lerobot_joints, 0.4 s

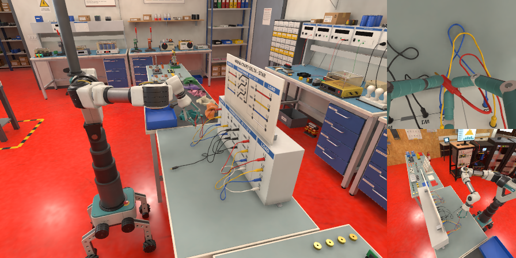R joints 100 40 -108 122 64 -72 40, 606 -85 996, 41 3 -91, 60 75 30, 15, tips 0 -20 200, 10 1 196, -11 2 196. Torso joints 394. Base. Camera 258 -1279 1619, 24 85 -48, 96 -28 -1
{"j1.pos": 99.7, "j2.pos": 39.7, "j3.pos": -107.9, "j4.pos": 122.1, "j5.pos": 63.9, "j6.pos": -72.2, "j7.pos": 39.7, "grip.pos": 8, "thumb_x.pos": 0.0, "thumb_y.pos": -20.3, "thumb_z.pos": 199.8, "index_x.pos": 10.0, "index_y.pos": 1.0, "index_z.pos": 196.2, "middle_x.pos": -10.6, "middle_y.pos": 1.5, "middle_z.pos": 196.5, "t1.pos": 394.1, "forward.pos": 0.0, "left.pos": 0.0, "turn_left.pos": 0.0}

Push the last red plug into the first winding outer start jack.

{"j1.pos": 106.5, "j2.pos": 39.0, "j3.pos": -116.1, "j4.pos": 120.6, "j5.pos": 59.0, "j6.pos": -67.5, "j7.pos": -8.7, "grip.pos": 0, "thumb_x.pos": 0.0, "thumb_y.pos": -20.6, "thumb_z.pos": 199.7, "index_x.pos": -7.6, "index_y.pos": -0.6, "index_z.pos": 190.1, "middle_x.pos": 7.3, "middle_y.pos": -0.8, "middle_z.pos": 190.3, "t1.pos": 394.7, "forward.pos": 0.0, "left.pos": -0.1, "turn_left.pos": 0.0}
